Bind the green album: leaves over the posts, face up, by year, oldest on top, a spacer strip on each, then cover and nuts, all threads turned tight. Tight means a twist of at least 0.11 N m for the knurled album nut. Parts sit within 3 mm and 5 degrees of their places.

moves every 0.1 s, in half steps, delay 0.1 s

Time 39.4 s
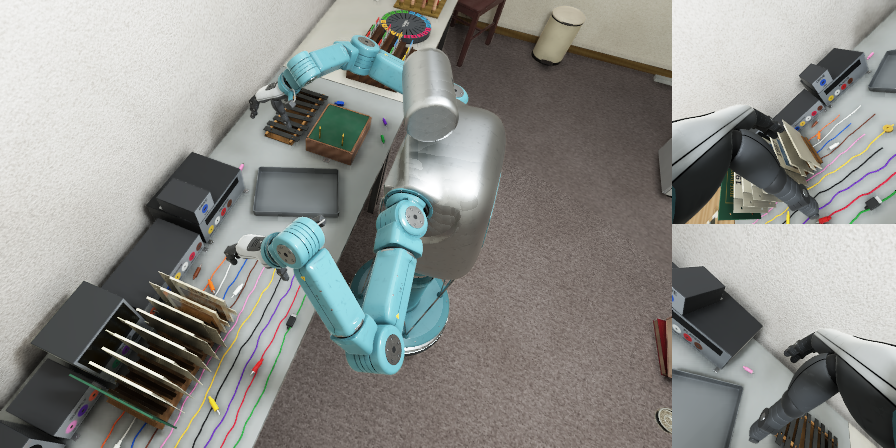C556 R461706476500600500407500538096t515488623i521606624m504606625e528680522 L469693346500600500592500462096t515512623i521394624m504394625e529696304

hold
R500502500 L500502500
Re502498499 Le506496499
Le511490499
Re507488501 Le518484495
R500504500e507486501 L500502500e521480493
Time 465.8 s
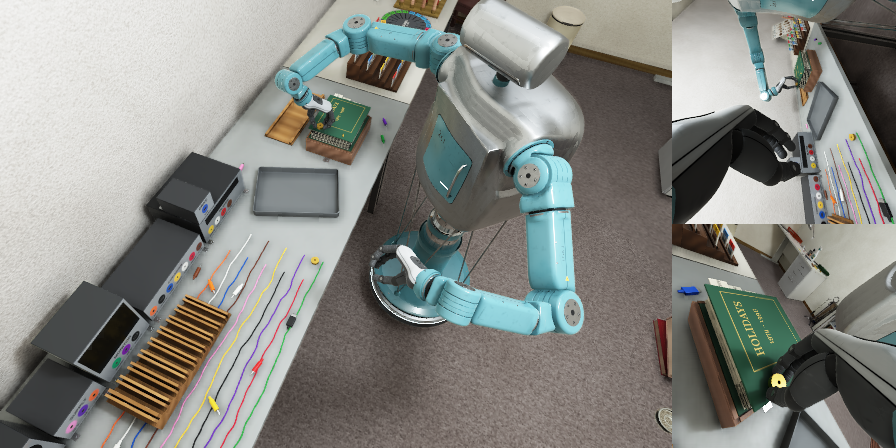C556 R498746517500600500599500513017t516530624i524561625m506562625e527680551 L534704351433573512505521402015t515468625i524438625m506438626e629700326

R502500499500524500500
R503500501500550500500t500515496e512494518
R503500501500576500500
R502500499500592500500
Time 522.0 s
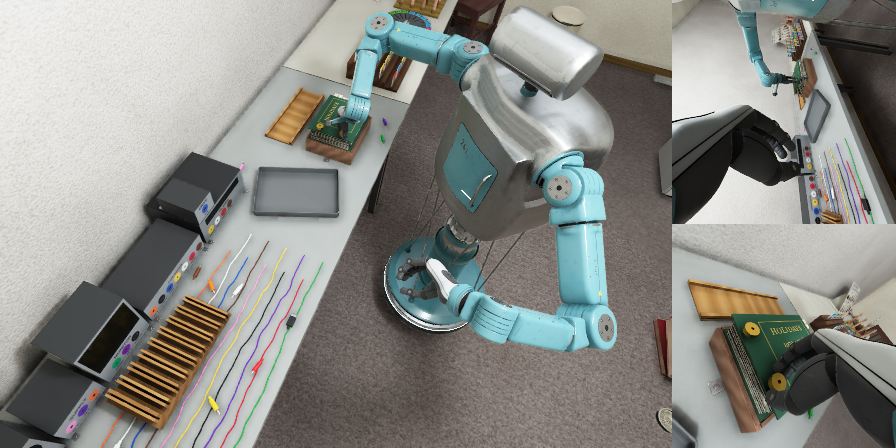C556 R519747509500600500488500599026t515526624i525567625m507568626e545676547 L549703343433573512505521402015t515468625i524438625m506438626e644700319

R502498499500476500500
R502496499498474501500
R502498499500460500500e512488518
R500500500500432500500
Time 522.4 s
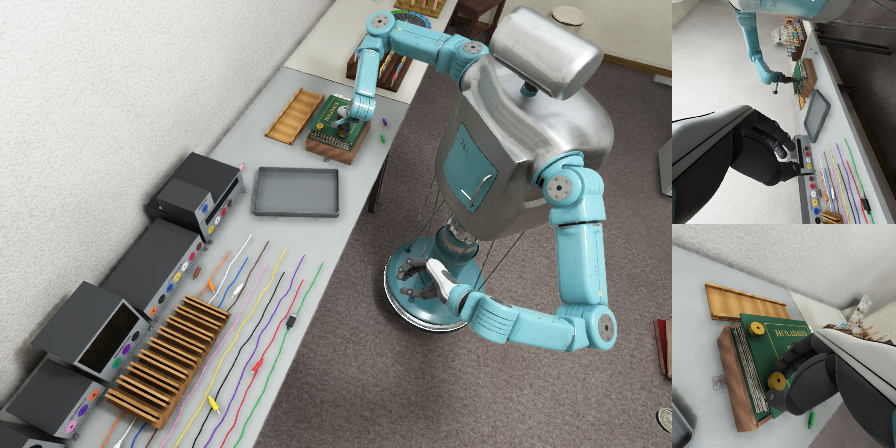C556 R519746508500600500474500596027t515526624i524567625m507568626e546675549 L549703343433573512505521402015t515468625i524438625m506438626e644700319

R500500500500408500500
R503500501500398500500
R503500501500398500500
R501500502500398500500
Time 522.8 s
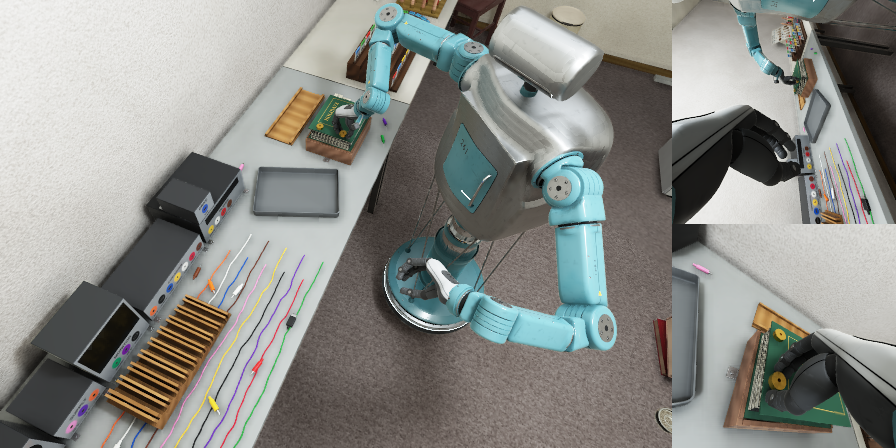C556 R520746508500600500423500564027t515526624i524567625m507568626e555673558 L549703343433573512505521402015t515468625i524438625m506438626e644700319

R500500500497396499500
R501500502497396499500
R501500502498404501500
R501500502498416501500
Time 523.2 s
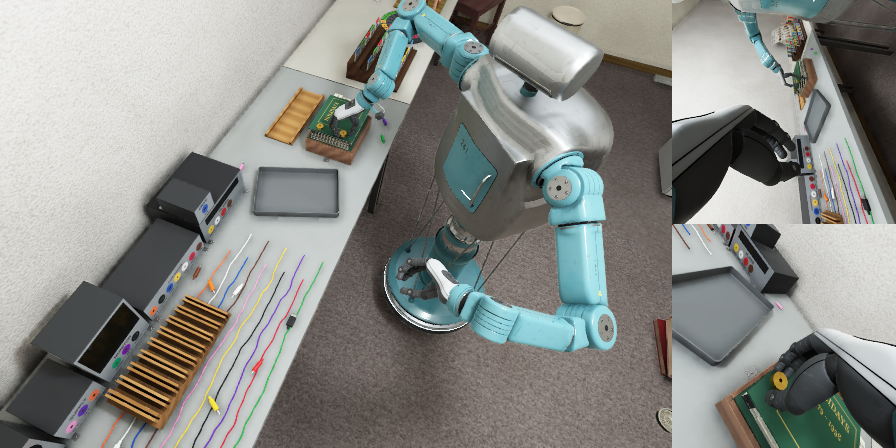C556 R520746508501600500400501494027t515526624i524568625m507568626e575672571 L549703343433573512505521402015t515468625i524438625m506438626e644700319

R500500500500424500500
R498498501500430500500m499499499
R498500501498434501500
R499500503498438501500
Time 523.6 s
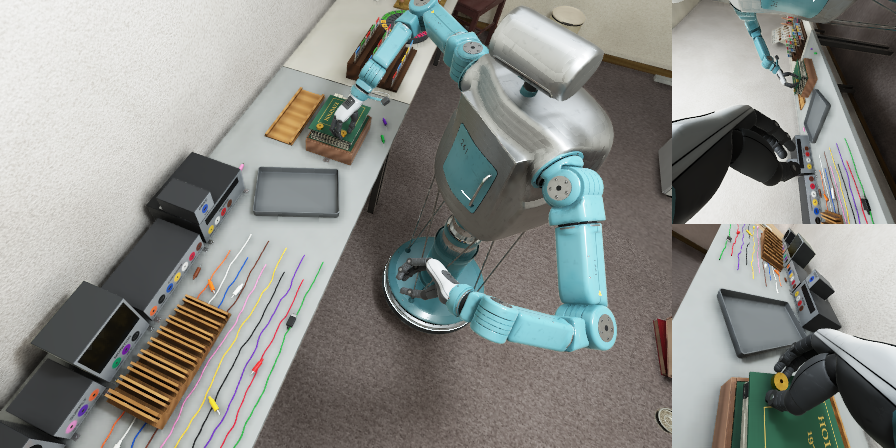C556 R520746508501600501420501440027t515526624i524568625m507568626e583670574 L549703343433573512505521402015t515468625i524438625m506438626e644700319

R498500501500436500500
R500500500500432500500
R499500498500428500500m501500500
R499498498500420500500
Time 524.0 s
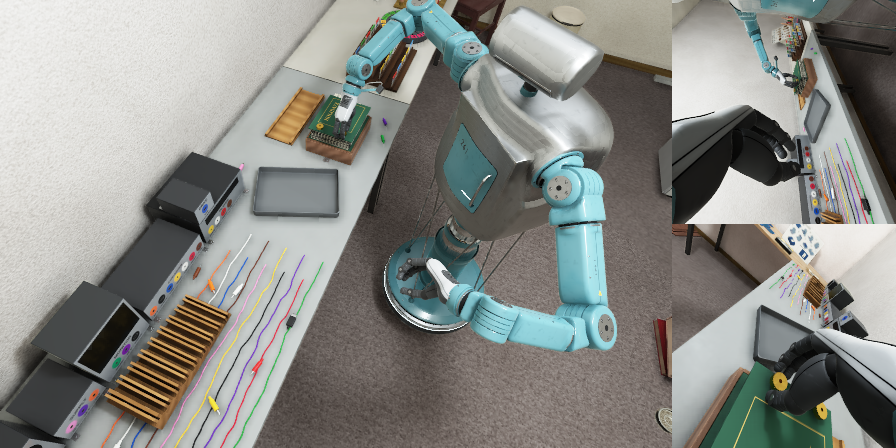C556 R520746509500600500456500410027t515526624i524568625m506567625e579670573 L549703343433573512505521402015t515468625i524438625m506438626e644700319

R499498498500408500500
R501500497499400498500
R502500499500396500500
R500500500500396500500e427508449
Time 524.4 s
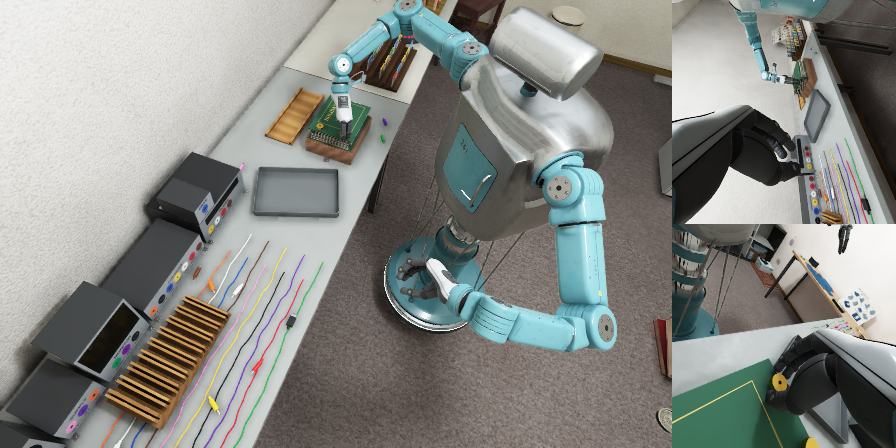C556 R520746509500600500519500402027t515526624i524568625m507567625e567672567 L549703343433573512505521402015t515468625i524438625m506438626e644700319

R498500501500398500500
R497500499500398500500
R500502500503396501500e442504443
R500502500503406501500t500504500i500495500m500496500
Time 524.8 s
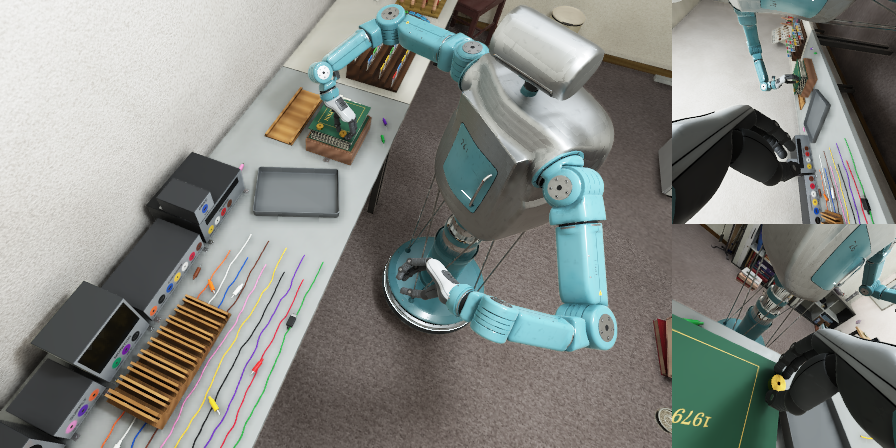C556 R519746508500600499581499441027t515526624i524568625m507567625e552675556 L549703343433573512505521402015t515468625i524438625m506438626e644700319

R501500502503426501500
R503500501501452502500t500499500i500495500m500496500
R503500501500478500500i500495500m500496500
Ri500495500m500496500
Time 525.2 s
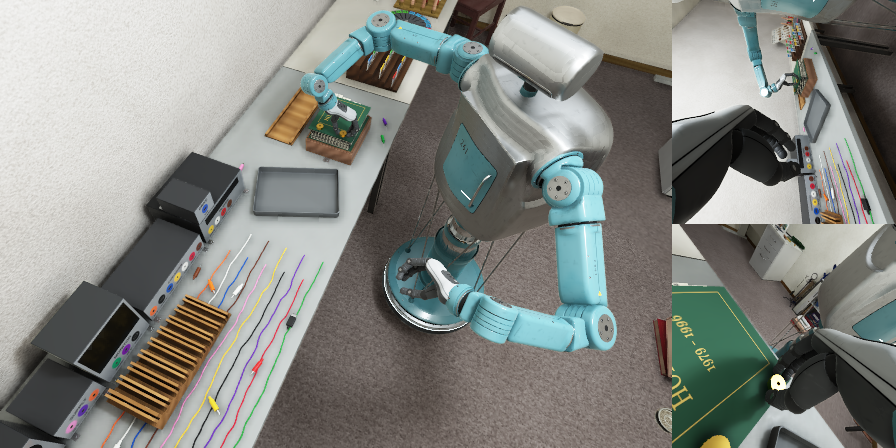C556 R520746509500600500600500492022t516526624i524563625m507564625e545675548 L549703343433573512505521402015t515468625i524438625m506438626e644700318

Ri500495500m500496500
R500502500501500502500i500495500m500496500
Rt500503500i500499500m499500500
Rt500509499i499497499m499498499
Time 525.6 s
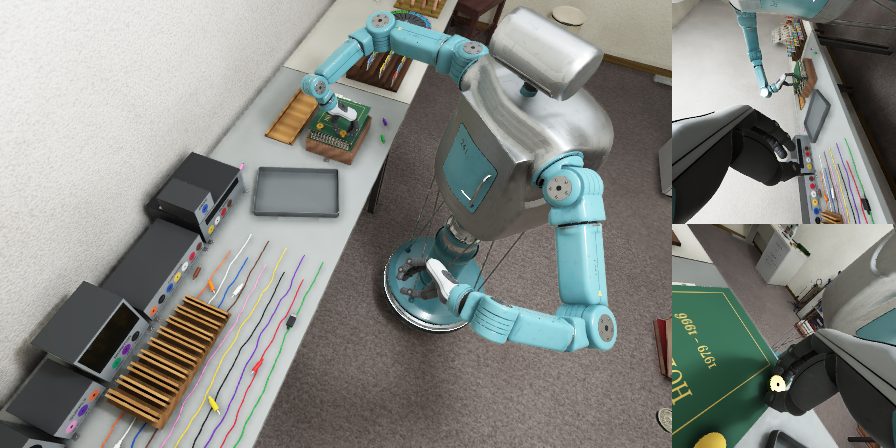C556 R520746509500600500600500495020t515524624i524558626m507560625e545675548 L549703343433573512505521402015t515468625i524438625m506438626e644700318

R497500499500508500500t501514497i498495498m499496498
R499500498500526500500t501515496i498493497m500494497
R502500499500550500500t501515496i498491497m500492497
R502500499500574500500e531494536
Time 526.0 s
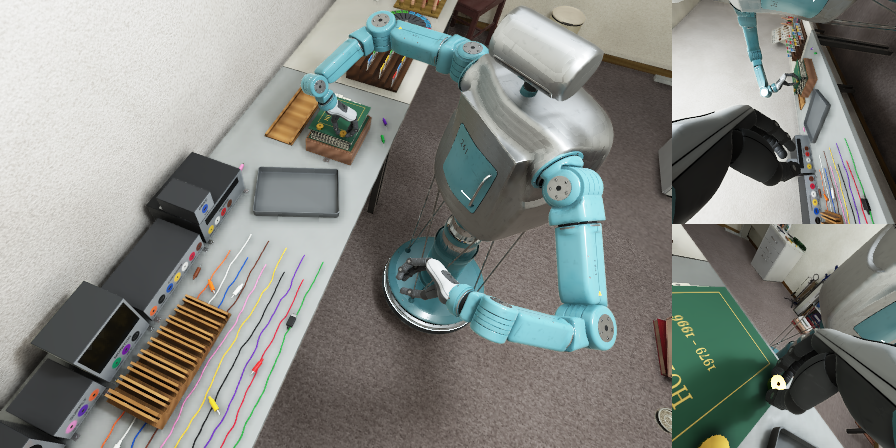C556 R520746509500600500599500487017t515527624i524559626m506560625e546675549 L549704343433573512505521402015t515468625i524438625m506438626e644700319

R502500499500590500500
R500500500500594500500
R500500500500594500500
R500500500500594500500
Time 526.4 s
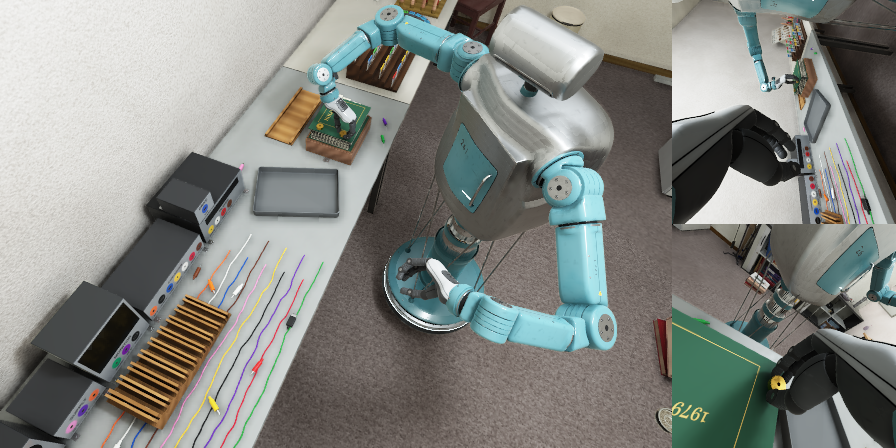C556 R520746508500600500574500433017t515527624i524558626m506559625e554674557 L549703343433573512505521402015t515468625i524438625m506438626e644700319

R501500502498596501500
R501500502498596501500
R501502502500594500500
R499502503500592500500
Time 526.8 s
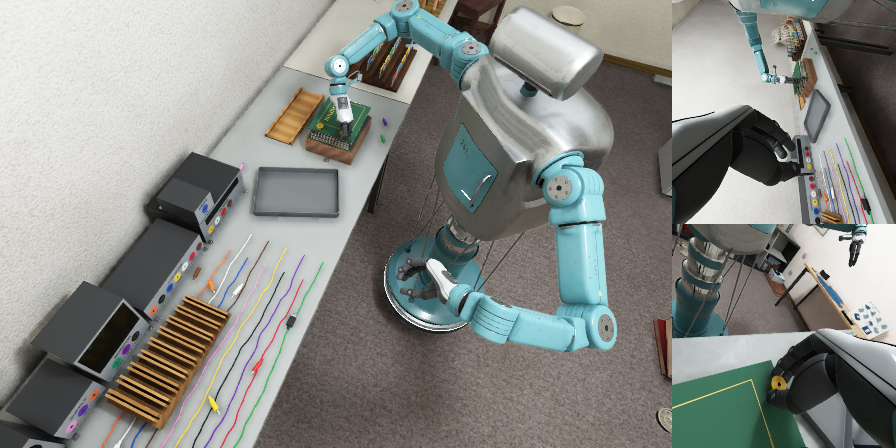C556 R520746508500600500513500401017t514527624i524558626m506560625e568672568 L549704343433573512505521402015t515468625i524438625m506438626e644700319

R502502504501586502500
R502502504501576502500
R502502504500566500500
R502502504500562500500
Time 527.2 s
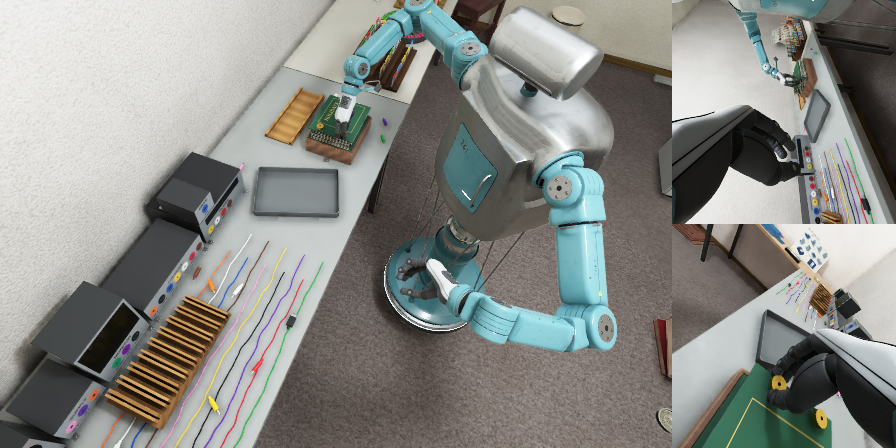C556 R519746508500600500452500412017t514527624i524558626m506561625e579670573 L549704343433573512505521402015t515468625i524438625m506438626e644700319

R502502504502562499500t504514497
R502502504502564499500
R501502502503568501500
R503502501503576501500
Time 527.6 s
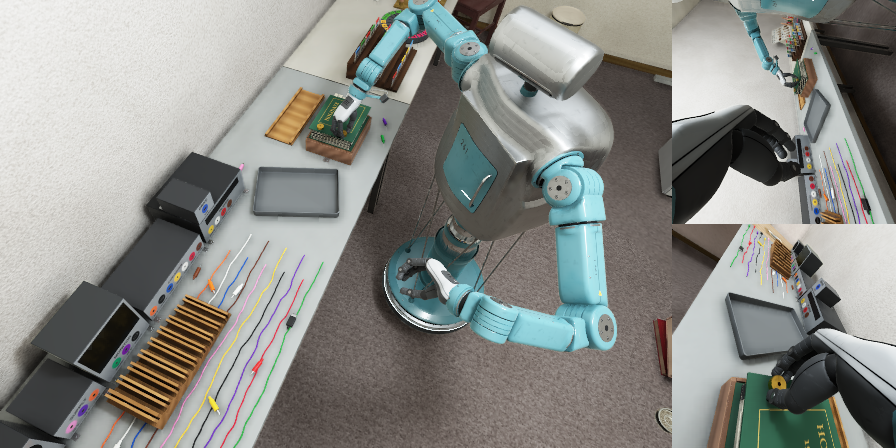C556 R519746508501600500418501443017t515528624i524558626m506561625e581669573 L549704343433573512505521402015t515468625i524438625m506438626e644700319

R501502502501584502500
R501502502501590502500
R501500502501594502500e423518462
R501502502502596499500
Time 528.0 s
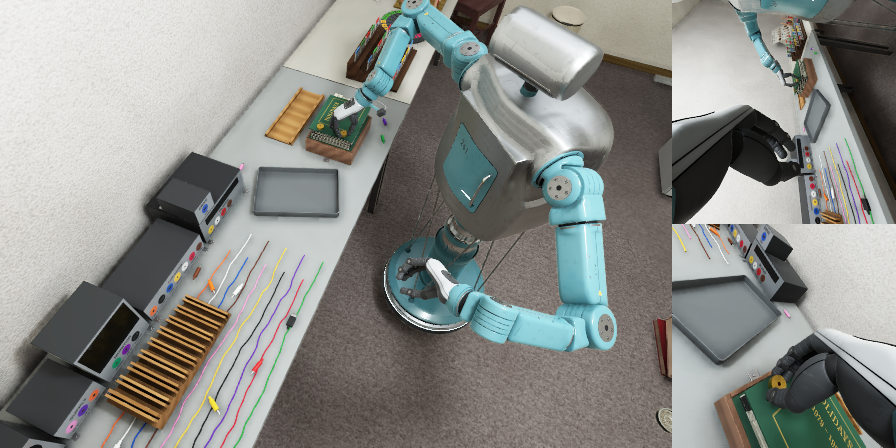C556 R519746508500600499400500499016t516528624i524558626m506561626e574672571 L549703343433573512505521402015t515468625i524438625m506438626e644700319

R501500502502594499500t502513497m499490496
R503500501504594498500
R503502501504596498500
R503502501504596498500e436516437
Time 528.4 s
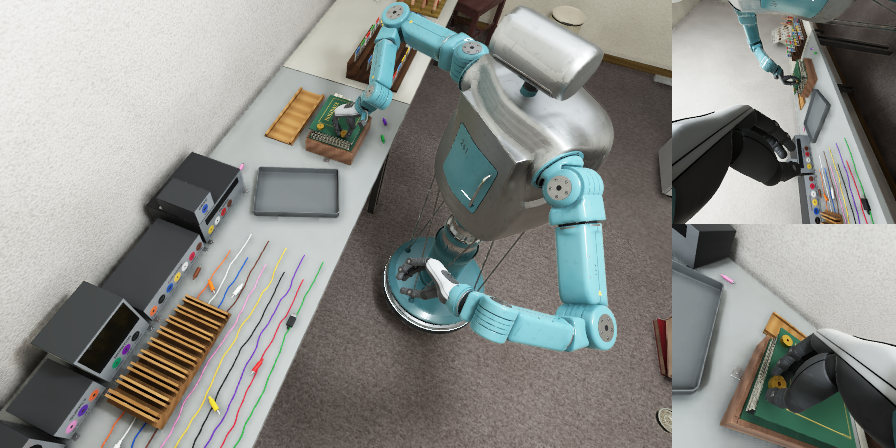C556 R519746509500600499423501563016t516528624i524558626m506561626e557675560 L549703343433573512505521402015t515468625i524438625m506438626e644700319

R504500498502590499500
R504500498502572499500
R504500498502552499500t500513496
R503500496502528499500
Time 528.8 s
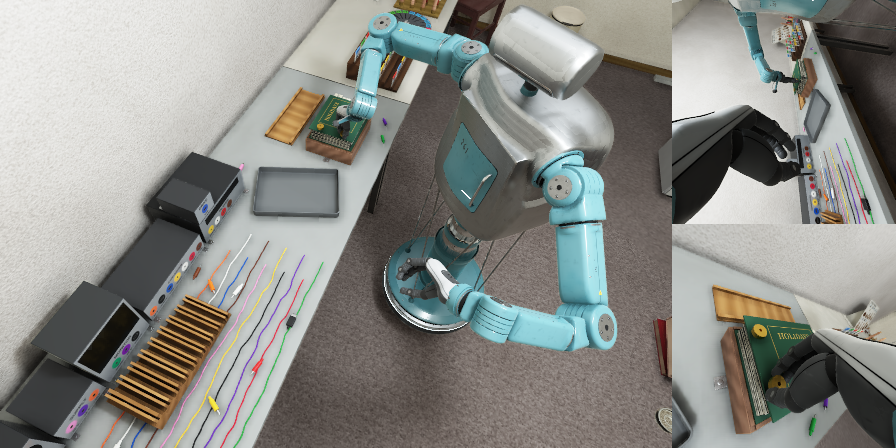C556 R519746509500600499475501597016t516528625i524558626m506560625e548678550 L549703343433573512505521402015t515468625i524438625m506438626e644700319

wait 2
Rt500509498i499493498m500493498
Rt500503499i500498499m500498499
Rt500499500i500501500m500501500
Rt500499500i499501500m500501500
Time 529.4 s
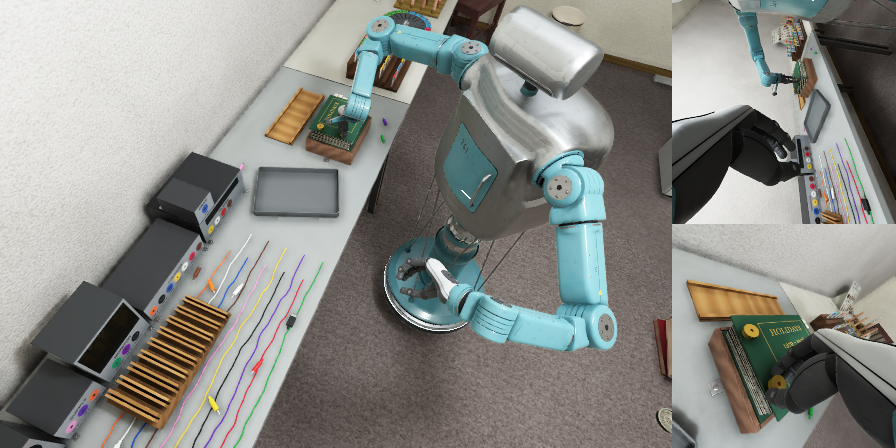C556 R519746509500600500488500599018t516527624i524559626m506561626e546679548 L549703343433573512505521402015t515468625i524438625m506438626e644700319

Rt500498500i499502500m500502500
Rt500497500i499502500
Rt500496500i500506499m500506499
Rt500498500i500508499
Rt500501500
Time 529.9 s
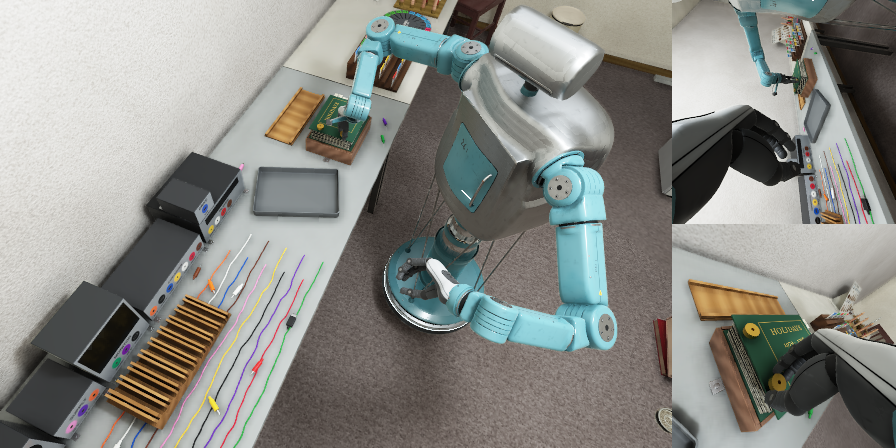C556 R519746508500600500488500599026t516524624i524565626m506566625e546679548 L549703343433573512505521402015t515468625i524438625m506438626e644700319

Ri500503500m501501500
R500500500500496500500i500499500
R502500499500478500500t499501500
R502500499500454500500
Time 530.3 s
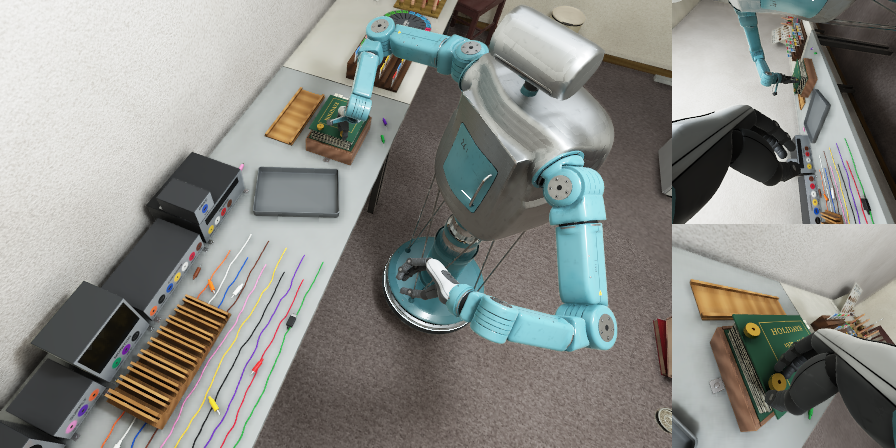C556 R519746508500600500484500599028t516525624i524569625m507568625e546679548 L549703343433573512505521402015t515468625i524438625m506438626e644700319

R502500499500426500500e525482534
R500500500500408500500
R501500502500400500500
R501500502500398500500
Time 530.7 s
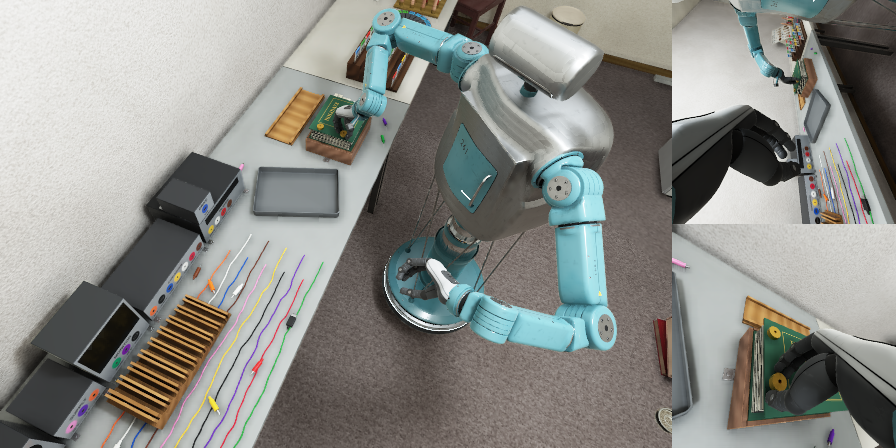C556 R519746508500600500434500575027t515525624i524568625m507568625e552676555 L549704343433573512505521402015t515468625i524438625m506438626e644700319

R503500501500396500500
R502500499498396501500
R500500500498398501500
R501500502499400498500
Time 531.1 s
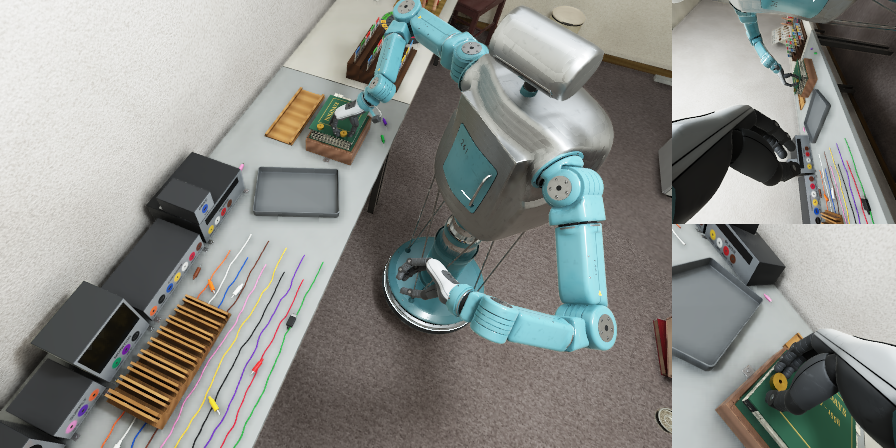C556 R520746508500600500400500509027t515525624i524568625m507568625e569673568 L549703343433573512505521402015t515468625i524438625m506438626e644700319

R499500503499412498500
R497500504498424501500
R499500503498430501500
R499500503498434501500
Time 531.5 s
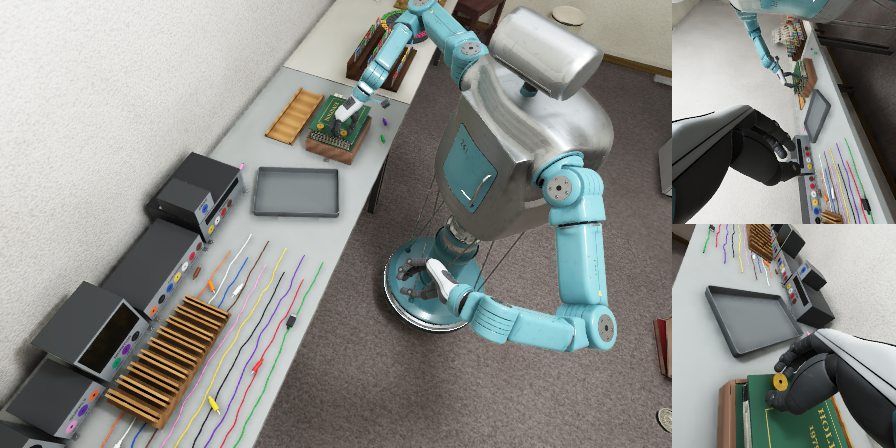C556 R520747508501600501414501449027t515525624i524568625m507568625e581670573 L549703343433573512505521402015t515468625i524438625m506438626e644700319

R496498502498436501500
R498500501500436500500
R499500498500432500500
R499500498500428500500
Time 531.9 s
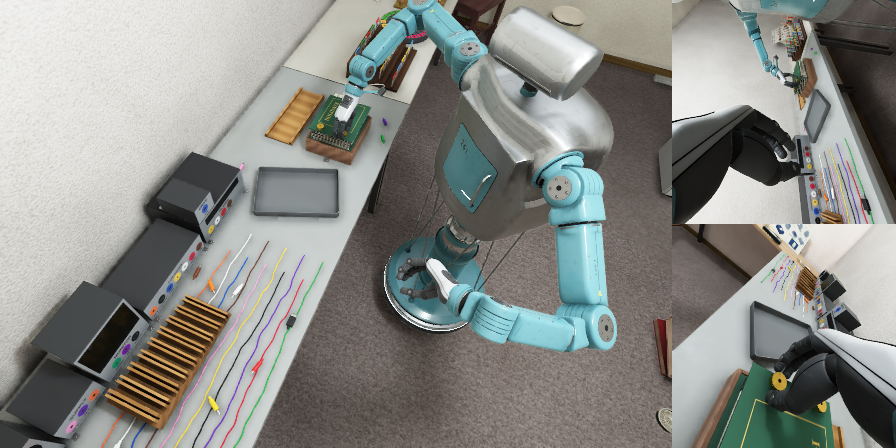C556 R520746509500600500447500415027t515525624i524568625m507568625e581669573 L549703343433573512505521402015t515468625i524438625m506438626e644700319

R499498498500424500500
R502498499500414500500
R502500499500402500500e432510466
R499502498499396498500
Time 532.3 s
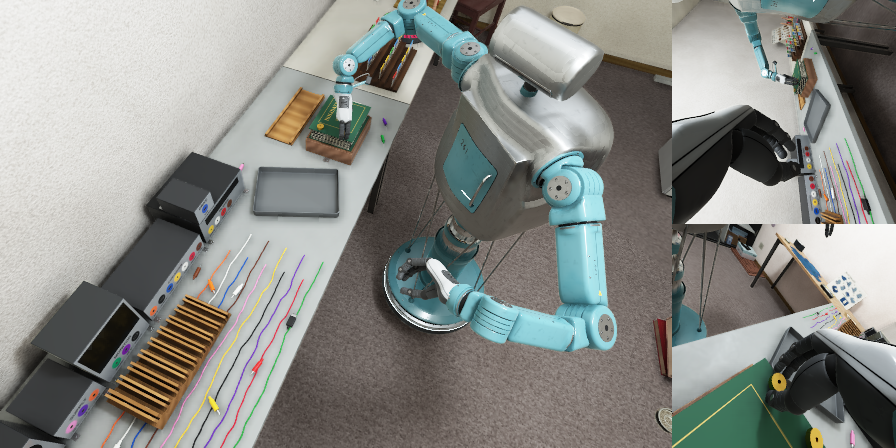C556 R520746509500600500503500400027t515525624i524568625m507568625e572672570 L549703343433573512505521402015t515468625i524438625m506438626e644700319

R497498499500396500500
R500502500500398500500
R500500500500398500500e433506443
R500502500503396501500
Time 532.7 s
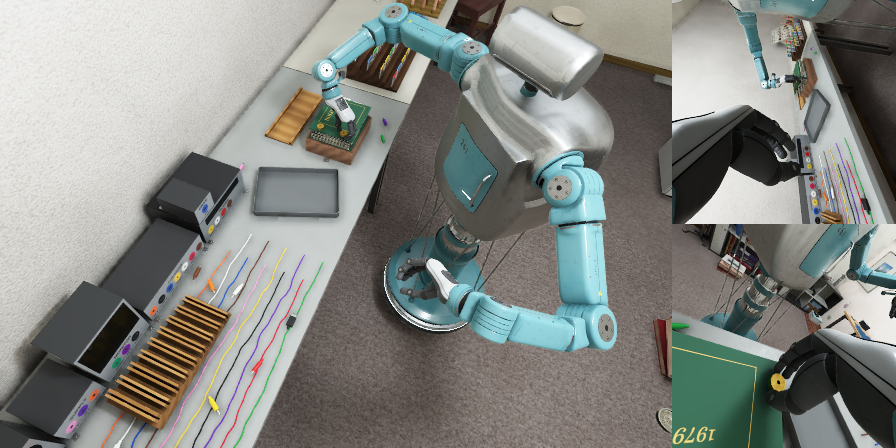C556 R520746508500600499571499430027t515525624i524568625m507568625e557674560 L549704343433573512505521402015t515468625i524438625m506438626e644700319

R498500501503400501500t500503500i500497500m500497500
R500500500503420501500t500505500i500495500m500495500
R503502501500444500500
R503502501500470500500t500504500i500495500m500495500
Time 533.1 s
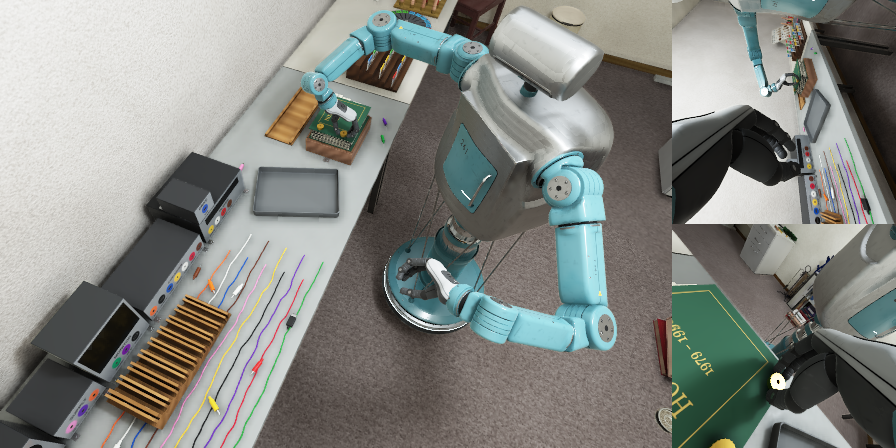C556 R520746508500600500599500487022t515528624i524565625m507565625e546675549 L549703343433573512505521402015t515468625i524438625m506438626e644700319

Rt500499500i500495500m500495500
Ri500495500m500499500
Rt500506499i500498499m500499499
Rt500513497i499497498m499497498
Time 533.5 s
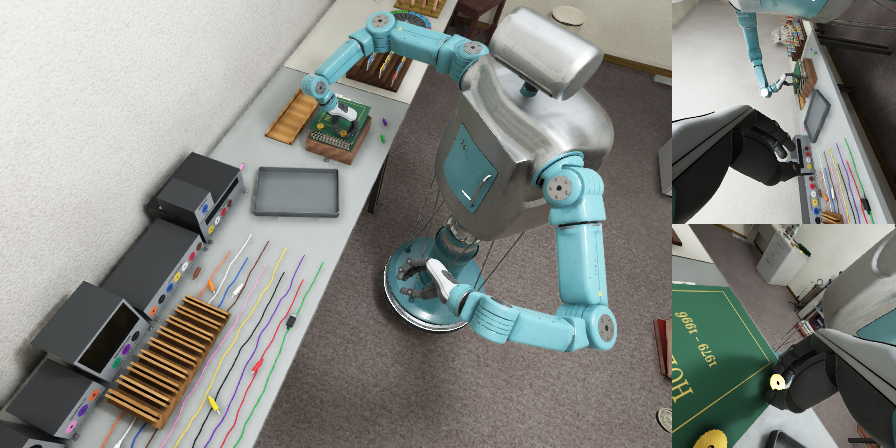C556 R520746509500600500600500495020t515526625i524561626m507562626e545675548 L550703343433573512505521402015t515468625i524438625m506438626e644700319

Rt501518495i499495497m499494497
R500500500t500512497i499496499m500496499
hold
R502500499500512500500m500496499
R502500499500530500500t500512497i499494498m500495498e508494511
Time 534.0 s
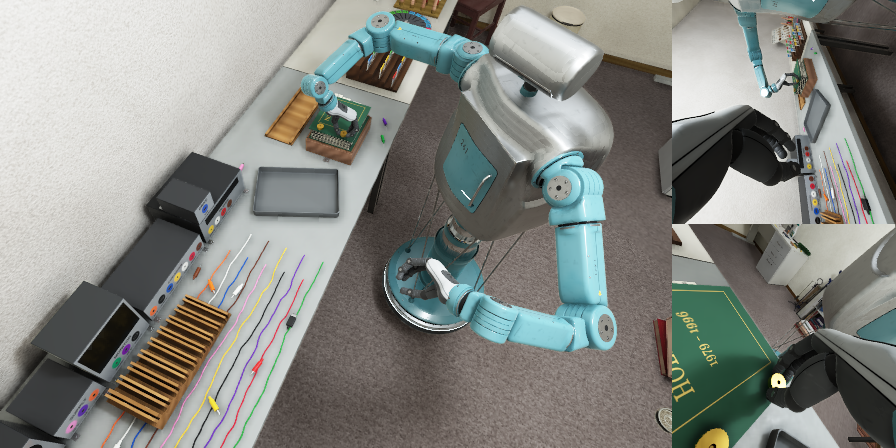C556 R520746509500600500600500495018t516529624i524562625m506562625e545675548 L549703343433573512505521402015t515468625i524438625m506438626e644700319

R502500499500556500500t500514496m500494497
R502500499500578500500t501515496i499494498
R502500499500592500500t502515496
R502500499500594500500m499495498
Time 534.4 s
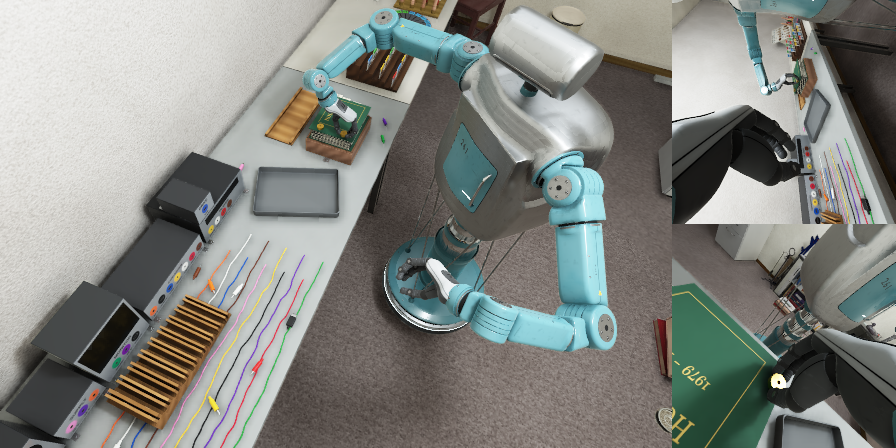C556 R520746509500600500591500459017t514529624i524561625m507562625e549675553 L549703343433573512505521402015t515468625i524438625m506438626e644700319

R502500499500594500500
R502500499500596500500
R501500497498596501500
R501500497498594501500
